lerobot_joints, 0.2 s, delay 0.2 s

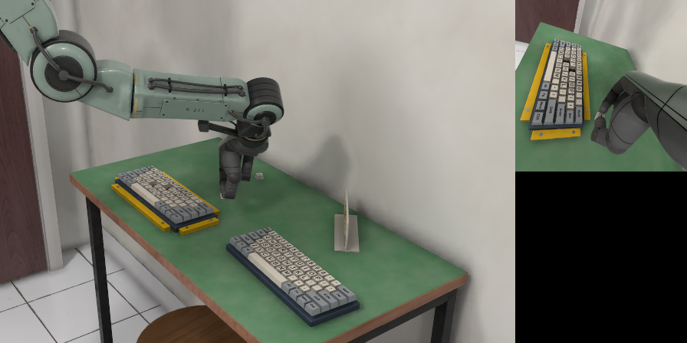R joints -11 22 60 33 -87 -83, 528 200 45, -16 -9 -98, -7 99 -8, 2, tips 23 40 129, 24 70 131, 8 53 79, -13 50 71. Torso joints 789. Base. Camera 506 -1043 650, 6 91 -41, 100 -7 1
{"j1.pos": -11.0, "j2.pos": 22.4, "j3.pos": 59.6, "j4.pos": 33.3, "j5.pos": -87.1, "j6.pos": -82.6, "grip.pos": 2, "thumb_x.pos": 22.6, "thumb_y.pos": 40.4, "thumb_z.pos": 129.0, "index_x.pos": 24.3, "index_y.pos": 69.6, "index_z.pos": 130.5, "middle_x.pos": 8.3, "middle_y.pos": 53.5, "middle_z.pos": 79.2, "ring_x.pos": -13.3, "ring_y.pos": 50.4, "ring_z.pos": 70.6, "t1.pos": 788.7, "forward.pos": 0.0, "left.pos": 0.0, "turn_left.pos": 0.0}

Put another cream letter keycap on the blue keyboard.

{"j1.pos": -15.0, "j2.pos": 25.6, "j3.pos": 54.8, "j4.pos": 31.2, "j5.pos": -93.4, "j6.pos": -95.0, "grip.pos": 0, "thumb_x.pos": 23.1, "thumb_y.pos": 44.2, "thumb_z.pos": 127.6, "index_x.pos": 24.5, "index_y.pos": 66.0, "index_z.pos": 128.7, "middle_x.pos": 8.3, "middle_y.pos": 53.5, "middle_z.pos": 79.1, "ring_x.pos": -13.3, "ring_y.pos": 49.6, "ring_z.pos": 71.2, "t1.pos": 788.7, "forward.pos": -0.1, "left.pos": 0.0, "turn_left.pos": 0.0}
